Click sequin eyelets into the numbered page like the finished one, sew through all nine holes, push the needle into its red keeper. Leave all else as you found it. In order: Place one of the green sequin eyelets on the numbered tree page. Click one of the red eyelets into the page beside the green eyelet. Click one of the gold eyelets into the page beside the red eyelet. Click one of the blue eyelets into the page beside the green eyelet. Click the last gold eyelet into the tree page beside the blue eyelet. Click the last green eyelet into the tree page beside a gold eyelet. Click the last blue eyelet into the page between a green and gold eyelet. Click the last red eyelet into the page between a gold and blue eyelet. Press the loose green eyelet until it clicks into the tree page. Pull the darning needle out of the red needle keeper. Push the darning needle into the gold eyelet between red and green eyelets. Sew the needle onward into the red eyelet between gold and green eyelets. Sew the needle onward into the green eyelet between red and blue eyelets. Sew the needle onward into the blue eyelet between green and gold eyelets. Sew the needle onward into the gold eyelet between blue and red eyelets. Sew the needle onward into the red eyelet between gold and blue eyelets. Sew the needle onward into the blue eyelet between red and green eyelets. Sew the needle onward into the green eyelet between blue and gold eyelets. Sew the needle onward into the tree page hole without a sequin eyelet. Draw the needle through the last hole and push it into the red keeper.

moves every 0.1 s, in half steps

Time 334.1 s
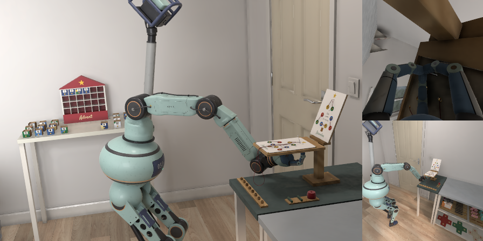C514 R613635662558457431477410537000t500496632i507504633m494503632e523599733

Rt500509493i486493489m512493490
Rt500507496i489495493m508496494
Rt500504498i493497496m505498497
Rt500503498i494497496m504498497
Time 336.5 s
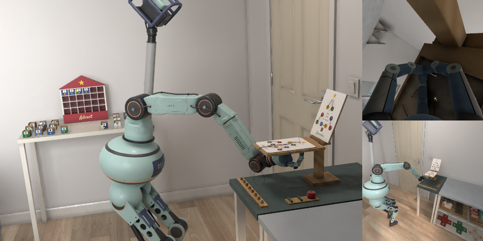C514 R613636663559460430494411546000t500495633i507504633m493503632e523596733

R500498503498504506500
Rt500505497
R500500503500500503500i493496494m507497495
R503504503504498501500t500506496i492496494
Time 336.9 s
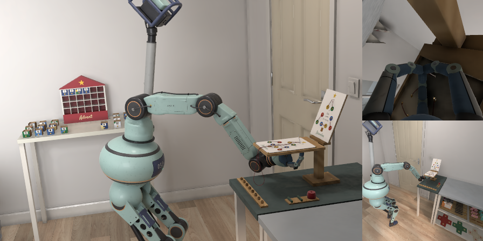C514 R613637664559461430495411546000t500495633i507504634m493504633e523596733

R505506504508498496500i492495493m508496494
R505510504509496492500i493496494m506496495
R504512501509494492500t500505497i494497495m505496496
R504514501511494493500
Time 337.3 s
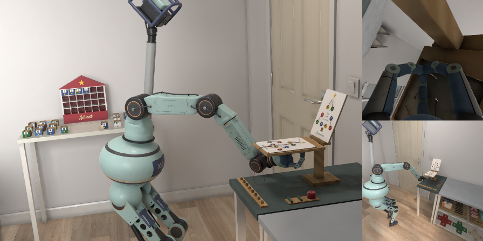C514 R614639664560462429489409540000t500495633i507504634m494504633e524597734

R504520501513496497500
R504528501514498502500
R502536501515498507500
R497538503515502510500
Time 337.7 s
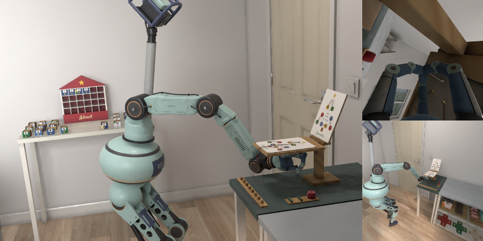C514 R614644664562470427490405531000t500495633i507504634m494504633e524597735

R491534505519506505500
R484530510523510501500
R477522515523516498500
R465516523523520498500
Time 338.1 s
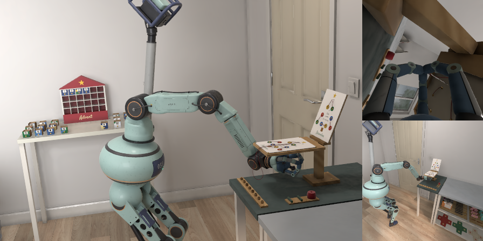C514 R610652667555485418493401514000t500495633i507504634m494504633e525594738

R442512535520520501500
R422506544517520504500
R413504547516522508500
R413504547516522508500
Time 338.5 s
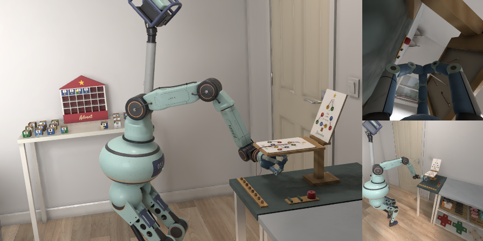C514 R592654676542499409499400501000t500495633i507504634m494504633e526580745

R420504543513522506500
R436504535512518505500
R458502522507512504500
R477500512503508503500
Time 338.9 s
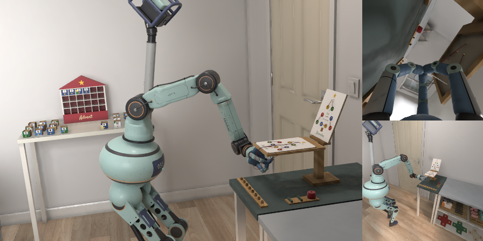C514 R580655683532507406502400494000t500495633i507504634m494504633e525571750

R491500505502504501500
hold
hold
hold
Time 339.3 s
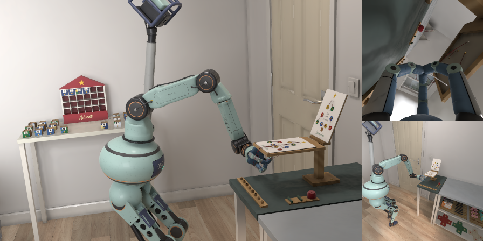C514 R579655683531507405502400493000t500495633i507504634m494504633e525571751

hold
hold
hold
hold
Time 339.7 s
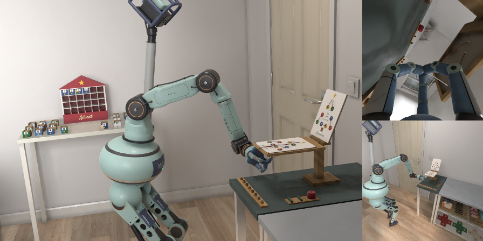C514 R579655683531507405502400493000t500495633i507504634m494504633e525571751

hold
hold
hold
R493498502501500511500
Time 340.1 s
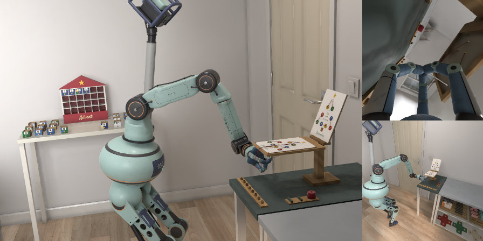C514 R579655683531508405504400493000t500495633i507504634m494504633e525571751

R483494504501502524500
R471490507502502538500
R458490509503500552500
R453488513504498558500
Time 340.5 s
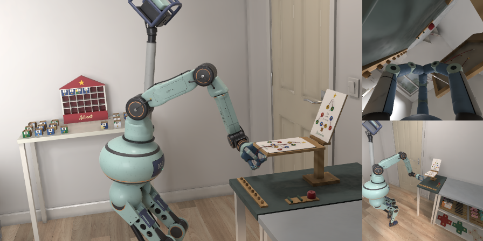C514 R571653685527518405536407492000t500495633i507504634m494504633e522563752

R447488513504500561500
R428492508511506559500
R407500503520512554500
R389510496529524540500
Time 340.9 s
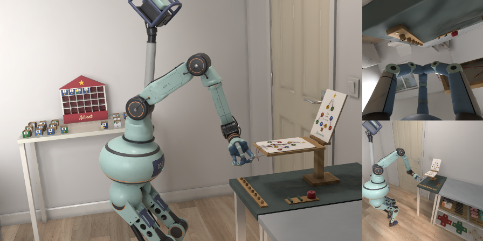C514 R553653686511537408570431480000t500495633i507504634m494504633e515551752

R380518494535538527500
R379524501538546514500
R384528510541550503500
R400526520539550494500
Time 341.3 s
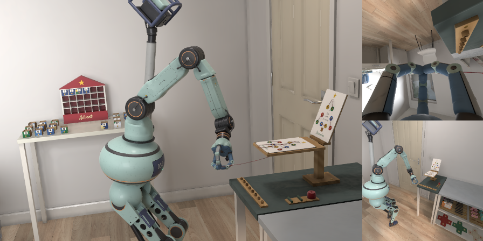C514 R527659688479562424562448441000t500495633i507504634m494504633e507542749

R416524529537552487500
R433524533534554481500
R451522534531552476500
R466516534529552472500
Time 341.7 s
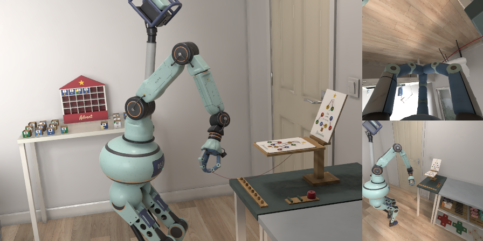C514 R513664696467582453527460412000t500495633i507504634m494504633e500536745

R479512532526552469500
R493508528521552465500
R503504521518552466500
R514496512515550463500
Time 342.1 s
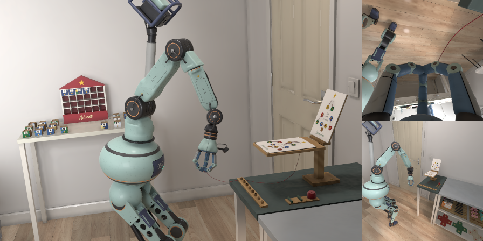C514 R512666702476595478482473405000t500495633i507504634m494504633e493531742

R519492503511550462500
R521486494508550462500
R520484483505550465500
R513482469504554467500
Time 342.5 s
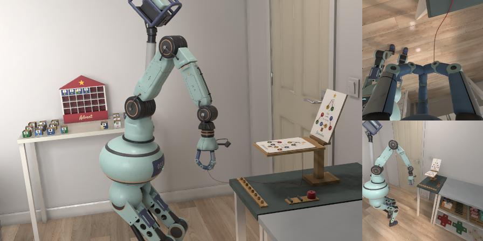C514 R517663700497599488441489420000t500495633i507504634m494504633e486527741

R505482460503554469500
R494484451503556474500
R484488445506558477500
R472494440510558479500
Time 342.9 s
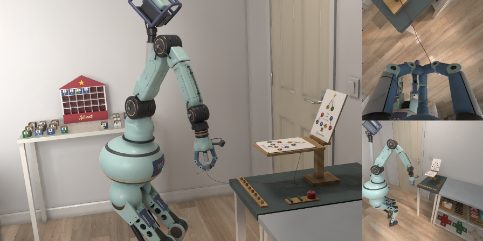C514 R516660688512599490412506453000t500495633i507504634m494504633e481526737

R460500438513558482500
R451508443520556483500
R444516448527552483500
R441522456535546480500
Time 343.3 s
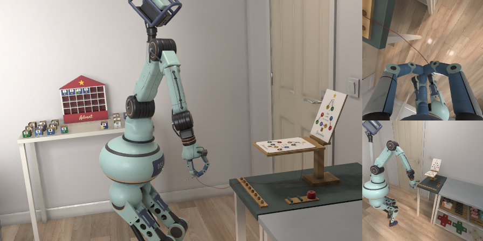C514 R506661677521598498403521489000t500495633i507504634m494504633e475529726

R439526464540540477500
R442522473543530471500
R444516479544526463500
R443506481540522458500
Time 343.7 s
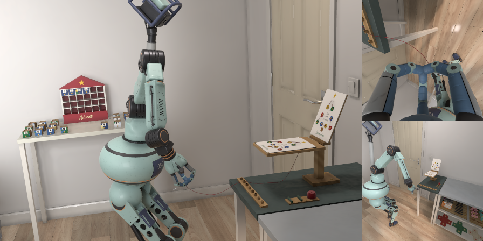C514 R492666671548584524413542527000t500495633i507504634m494504633e463539708

R440498478536520454500
R438486471528520451500
R430478468524522447500
R420470465519522443500
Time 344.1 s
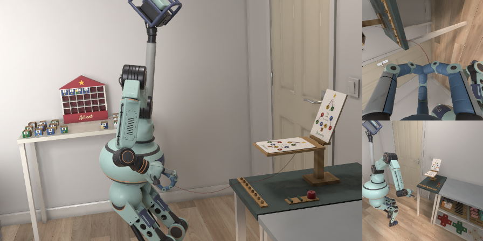C514 R478661664579554528440562550000t500495633i507504634m494504633e444553694

R413464464512522442500
R402458468505524441500
R395456472501524443500
R405462480496520452500
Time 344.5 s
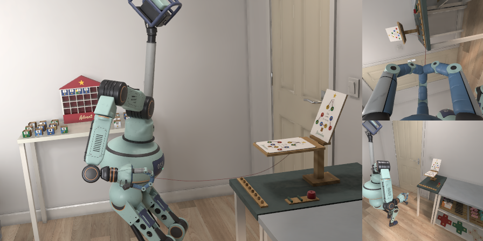C514 R457651657598515514480578559000t500495633i507504634m494504633e421567689

R417470488494518461500
R440478494495514472500
R460486498497508482500
R483494499
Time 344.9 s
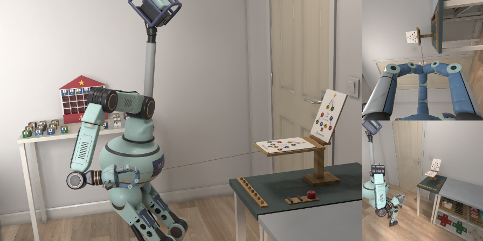C514 R445646655600497505500582557000t500495633i507504634m494504633e410574690

R496500499500500497500
hold
hold
hold
Rt500503498i496497497m503497498
